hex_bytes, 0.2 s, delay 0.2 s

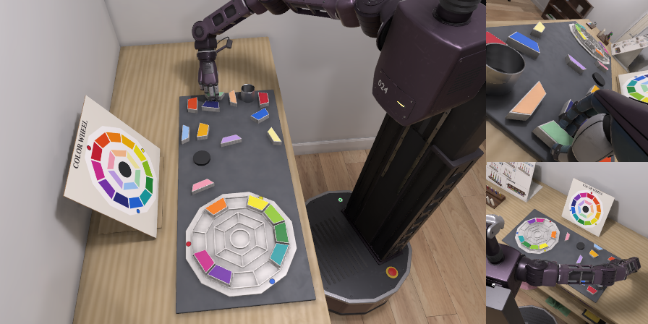R -111 862 916, 0 100 -1, 9 -1 -100, 17, tips 13 24 104, 19 54 105, 5 54 105, -8 34 50, -18 33 45. Base. Camera 893, -1 81 59, 100 2 0

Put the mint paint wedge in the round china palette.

8579CA7658AF7F182DF847F48028028008008008037F47FD80180C7EC7FE80D7F9800800800
